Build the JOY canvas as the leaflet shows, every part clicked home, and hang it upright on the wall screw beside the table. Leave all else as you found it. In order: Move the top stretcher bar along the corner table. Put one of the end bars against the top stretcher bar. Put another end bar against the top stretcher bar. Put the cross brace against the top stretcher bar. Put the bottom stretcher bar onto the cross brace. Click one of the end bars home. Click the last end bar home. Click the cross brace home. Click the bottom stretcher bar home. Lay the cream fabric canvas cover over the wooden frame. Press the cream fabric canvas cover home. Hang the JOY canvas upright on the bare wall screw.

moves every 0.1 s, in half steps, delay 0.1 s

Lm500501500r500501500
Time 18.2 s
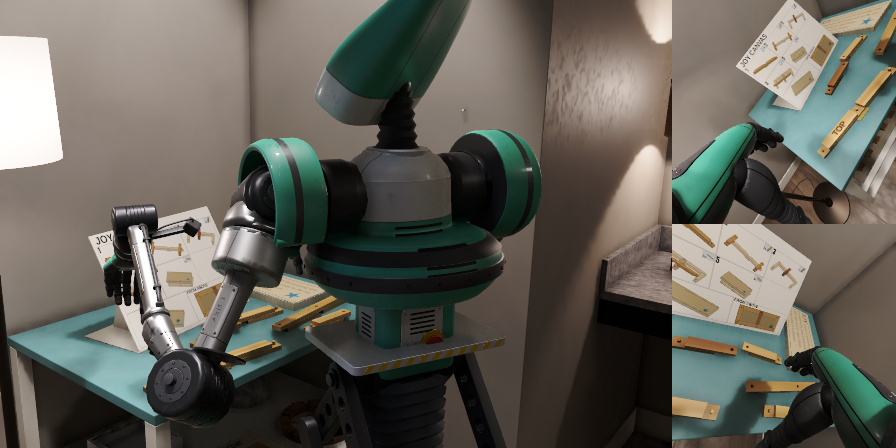C514 R472615640500600500456500590096t515488623i521606624m504606625r487607622l472604602e557605598 L407612550500600500544500410096t515512623i521394624m504394625r487393622l472396602e450609466

L506510512500498500500t500494501i500506501m500506500r500506500l500504502
L515526534500496500500t500489501i500511501m500512500r500512500l500509504
L525544558500494500500t500488501i500512501m500512500r500512500
L533560577500490500500t500487500i500512500m500512500r500512500l500504502
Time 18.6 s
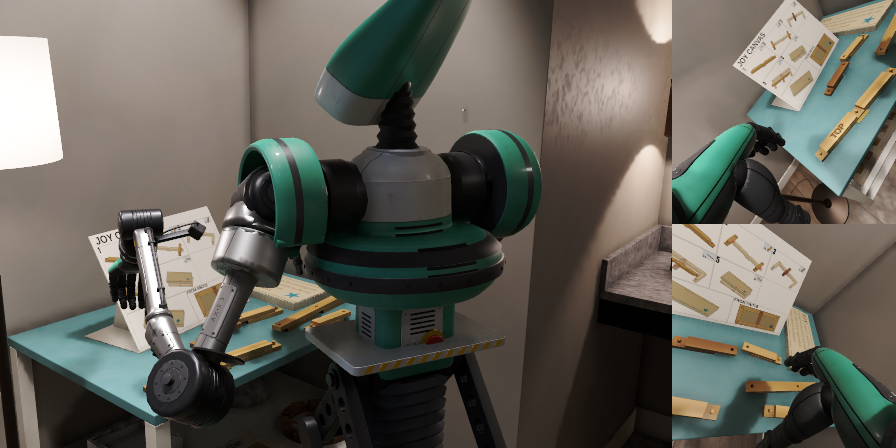C514 R472615640500600500456500590096t515488623i521606624m504606625r487607622l472604602e557605598 L409615554500600499546499411085t515503624i521404626m504403625r487403622l472402605e449609467

L539570589502488500500t500497500i500501500m500501500r500506500l501505503
L542574595502488500500t500488500i500505500m500503500r500506500l501508503
L544574595502490500500t500497500i500502500m500503500r500502500l500508502
L544574595502490502500t500496500i500504500m500505500r500504500
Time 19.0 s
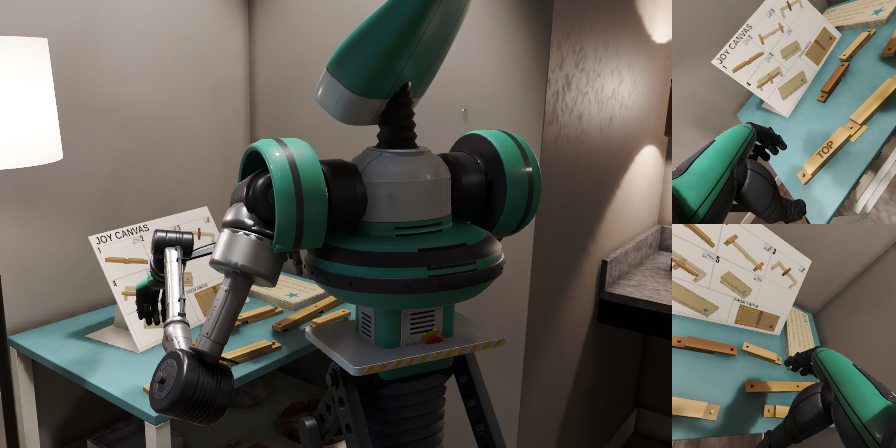C514 R472615640500600500456500590096t515488623i521606624m504606625r487607622l472604602e557605598 L416630573500600499552499415066t515492625i521412626m504410625r488413622l473410609e448613475

L541570591502488502500i500503500m500505500r500502500l500501500
L535562583502490500500t500486499i500506500m500503500
L529550568502492500500t499500500i500501500m500502500
L523540552502494500500t500503500i500500499
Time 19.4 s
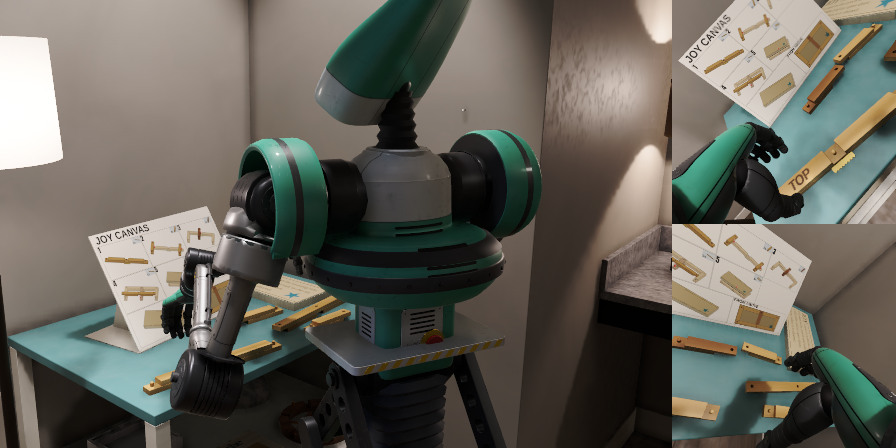C514 R472615640500600500456500590096t515488623i521606624m504606625r487607622l472604602e557605598 L424644590500600499558499419053t515484624i521417626m504415625r488415622l472413609e451618489

L517526532i500499500
hold
hold
hold
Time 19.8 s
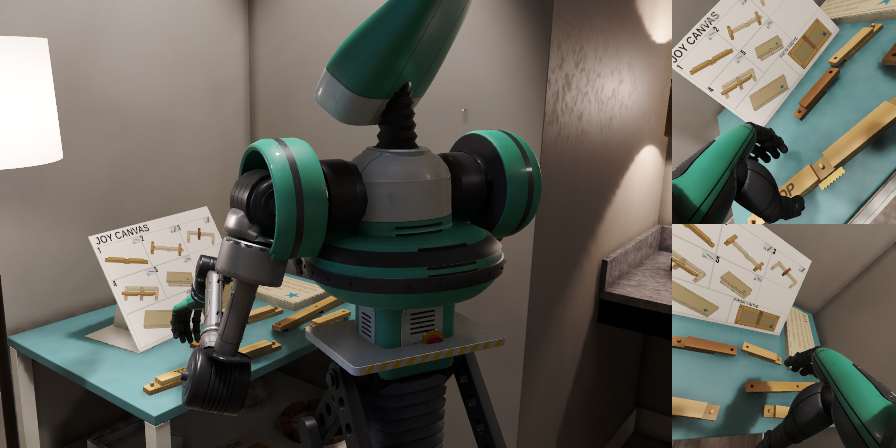C514 R472615640500600500456500590096t515488623i521606624m504606625r487607622l472604602e557605598 L427648596500600500560500420060t515490624i521416626m504416625r488415622l472413609e453620495

hold
L500504500t500499500l500501500
L496532500500498500500t500495500i500504500m500505500r500505500l500505500
L494560498l500505500
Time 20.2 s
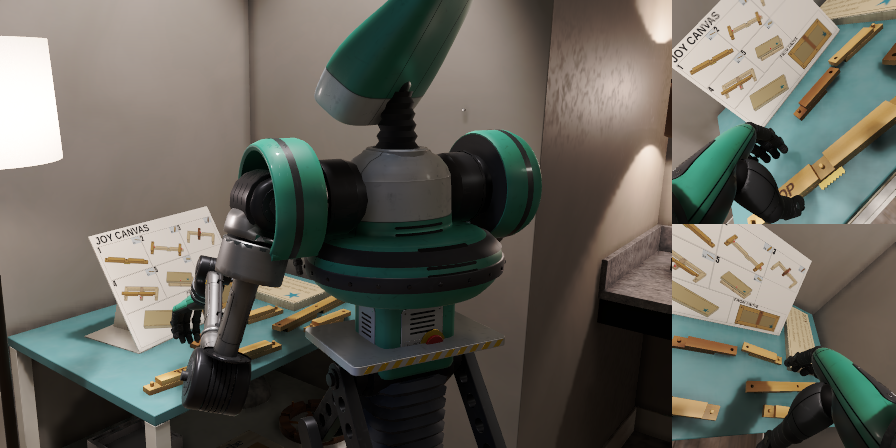C514 R472615640500600500456500590096t515488623i521606624m504606625r487607622l472604602e557605598 L426649596500600500560500420059t515490624i521416626m504416625r488415622l473414609e453620494

L496566498t500496500i500504500m500505500r500505500l500505500
L500552500t500496500i500505500m500505500r500505500l500505500
L500532500t500496500i500505500m500505500r500505500l500505500
L500518500t500496500i500506500m500505500r500505500l500505500
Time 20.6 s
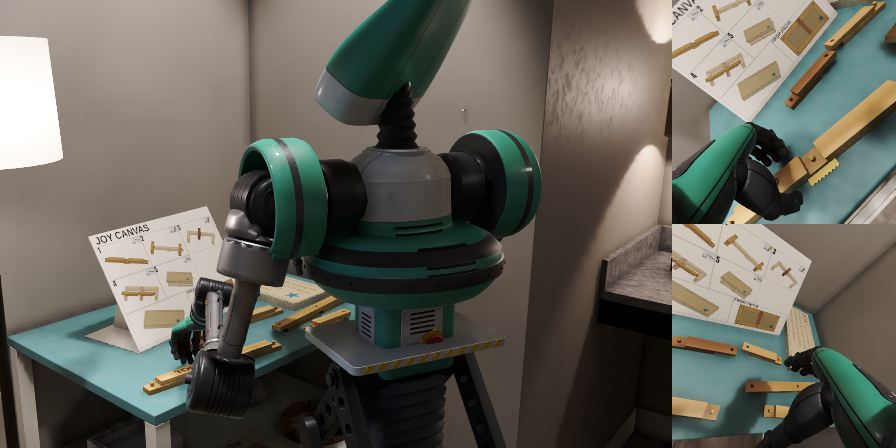C514 R472615640500600500456500590096t515488623i521606624m504606625r487607622l472604602e557605598 L426660596500600500561500420048t515485625i521421626m504422625r488421622l472420609e455621493

Lt500496500i500506500m500505500r500505500l500505500
Lt500496500i500506500m500505500r500505500l500505500
Lt500496500i500506500m500505500r500505500l500505500
Lt500495500i500506500m500505500r500505500l500505500
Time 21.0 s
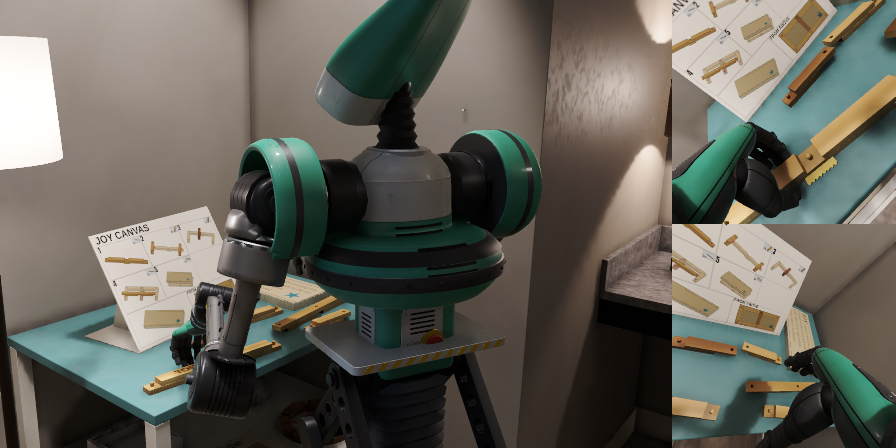C514 R472615640500600500456500590096t515488623i521606624m504606625r487607622l472604602e557605598 L426662596500600500561500420034t515479625i521430626m504430625r488429622l472428609e456621493

Lt500495500i500506500m500505500r500505500l500505500
Lt500495500i500507500m500505500r500505500l500505500
Lt499500500i500502500m500505500r500505500l500505500
Li500501499m500505500r500505500l500505500
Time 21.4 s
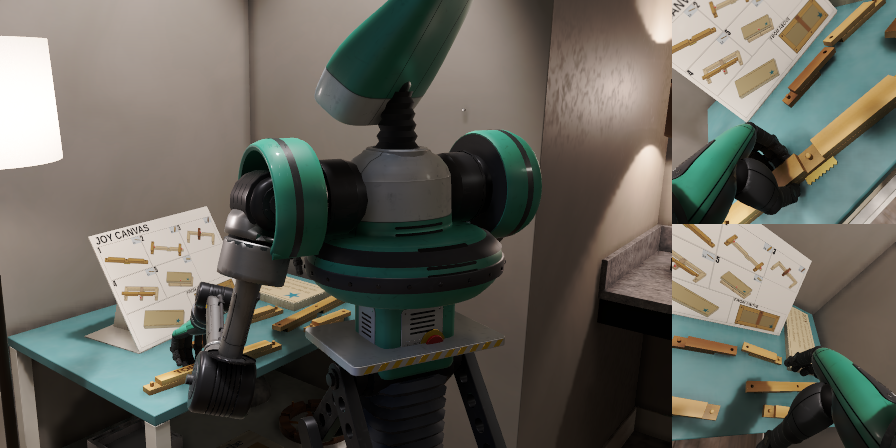C514 R472615640500600500456500590096t515488623i521606624m504606625r487607622l472604602e557605598 L426662596500600500561500421026t515476625i521435626m504436626r488435622l472434609e456621493

Lt500493498i500506498m500501499r500507500l500506500
Lt501480495i500511497m500502498r500506500
Lt502471491i499516495m500505497r500504499
Lt503468489i499517494m500507497r500505498
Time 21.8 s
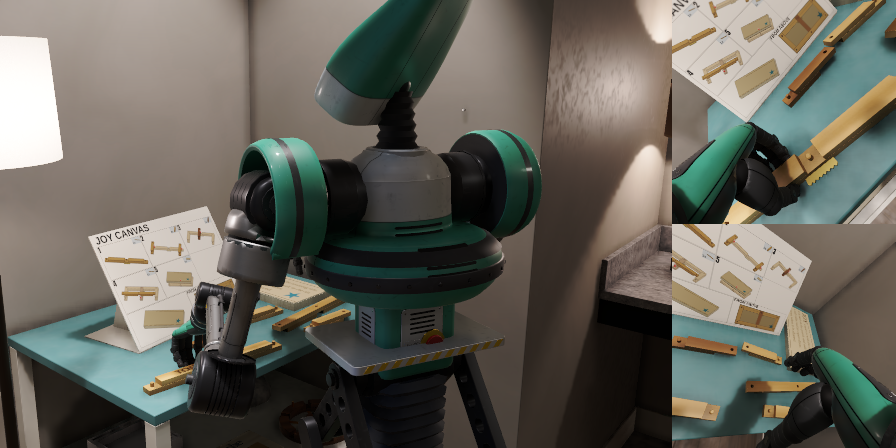C514 R472615640500600500456500590096t515488623i521606624m504606625r487607622l472604602e557605598 L426662596500600500561500420023t515475625i521437626m504437625r487440623l472441609e456621493

Lr501506498
Lr501506498
L500496500
L500474500
L496448502500498500500
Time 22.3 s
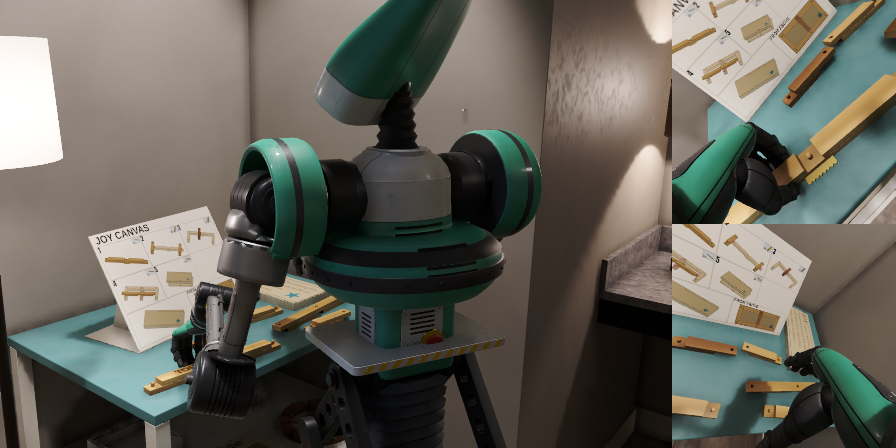C514 R472615640500600500456500590096t515488623i521606624m504606625r487607622l472604602e557605598 L426662596500600500561500420022t516474624i521436626m504438625r487440622l472441609e455621493

L476432510502494498500
L454434519502488496500
L434460529504484496500
L430492531504484496500t501470489i499518494
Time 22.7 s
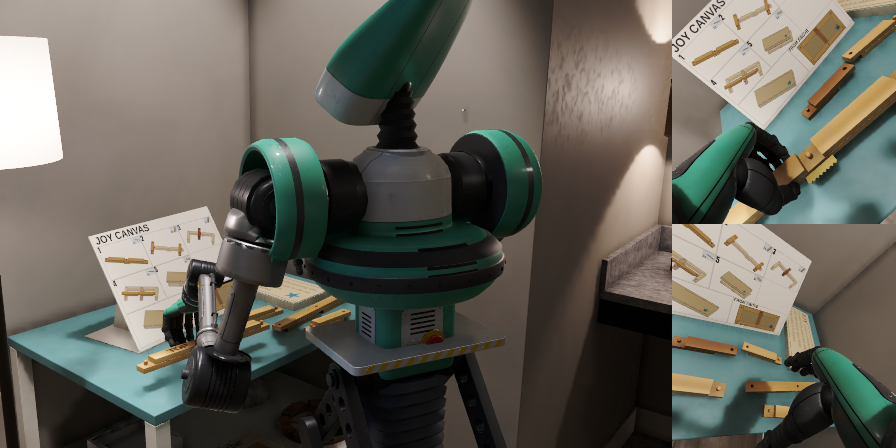C514 R472615640500600500456500590096t515488623i521606624m504606625r487607622l472604602e557605598 L421651598501600501564500423022t517474624i521436626m504438625r488441622l472441609e453620497

L448520523502488498500
L474532510502492498500
L492524502
hold
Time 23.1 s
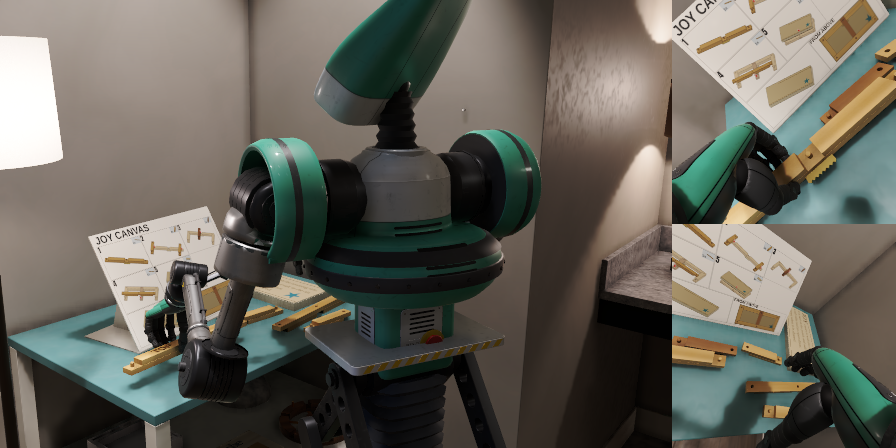C514 R472615641500600500456500590096t515488623i521606624m504606625r487607622l472604602e557605598 L410654602504600503571499429022t517474624i520436626m504438625r488441622l472441609e450620503

Lt500471490m501506498
hold
L502500500500502502500
L502502500502508502500
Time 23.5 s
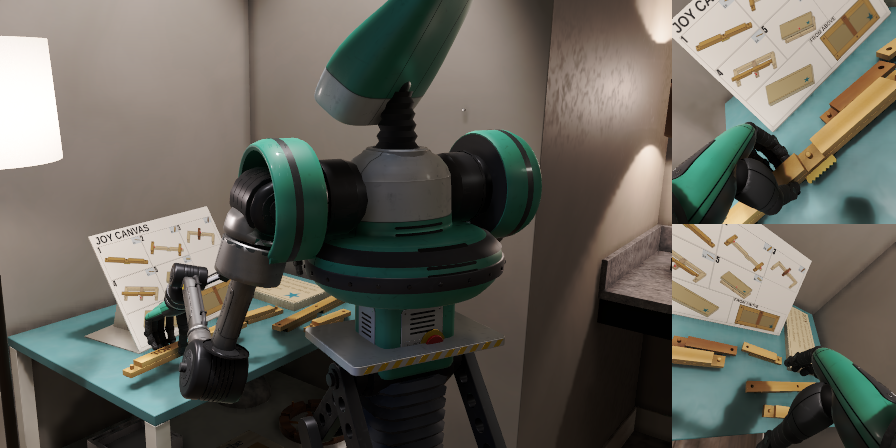C514 R472615640500600500456500590096t515488623i521606624m504606625r487607622l472604602e557605598 L410654602503600503571500429022t517474624i520436626m504438625r488441622l472441609e451620503

L502506498502512504500
L500516498
L502524500
L502526502t499471490r501506498
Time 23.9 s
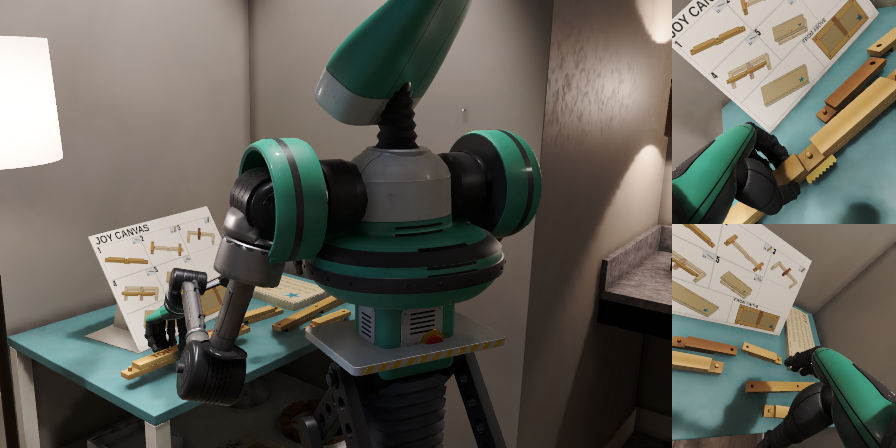C514 R472615640500600500456500590096t515488623i521606624m504606625r487607622l472604602e557605598 L410657602501600504567502425022t517474624i520436626m505438625r488441622l472441609e450620501

L502524500
L500520500
L500514500
L500506500
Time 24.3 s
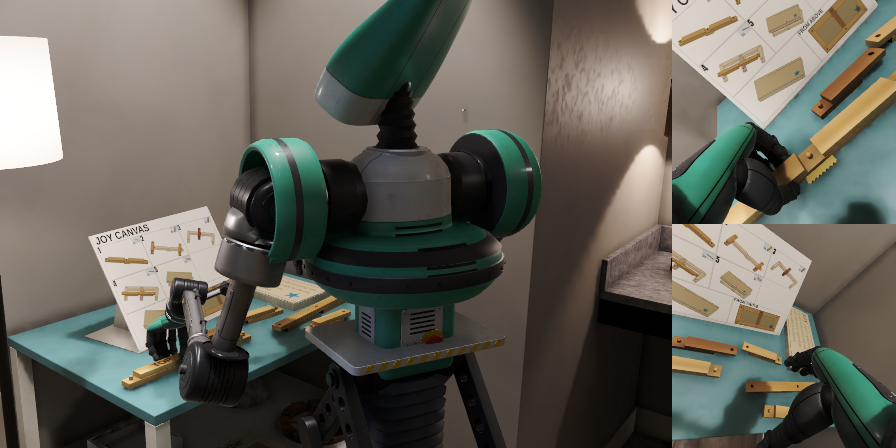C514 R472615640500600500456500590096t515488623i521606624m504606625r487607622l472604602e557605598 L411661602501600504567502425022t516474624i520436626m505438625r488441622l472441609e451620501

hold
hold
hold
R514518516500492500500t500505501i500495501m500494500r500495500l500496502e528498510 L500500500t499485496i500509497m500503499r500503499
R529540534500484500500t500511501i500489501m500489500r500489500l500492504e550502511 Lt500501500i500501500m500501500r500501500
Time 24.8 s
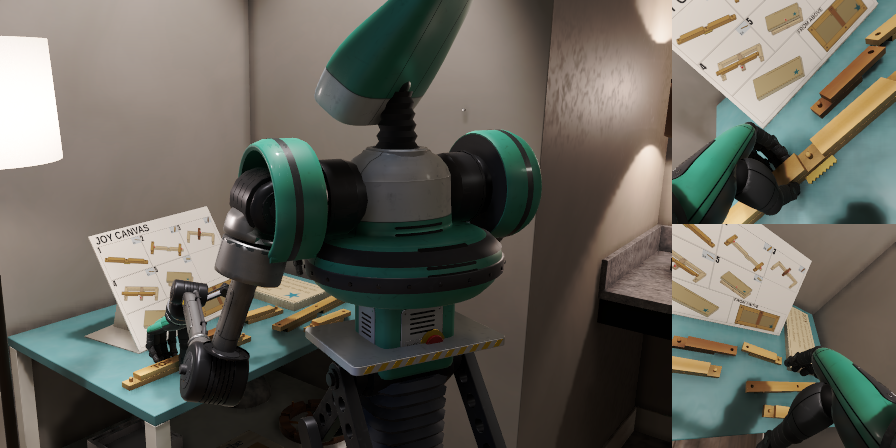C514 R472616641500600500456500590096t515488623i521605624m504606625r487606622l472604602e557605598 L411662602501600504567502426022t516474624i520436626m505438625r488441622l472441609e451620501

R547562553500476500500t500511501i500488501m500488500r500488500l500493504 Li500499500m500499500r500499500l500499500
R555576565500470500500t500512500i500489500m500488500r500488500l500495502 L502492500t500501500i500498500m500498500r500498500l500498500
R561584571500466500500t500511500i500490500m500489500r500489500l501494503 L502468500t500501500i500498500m500497500r500497500l500497500
R563586571500466502500t500510500i500496500m500498500r500495500l501493503 L500444498t500502500i500497500m500497500r500497500l500496500
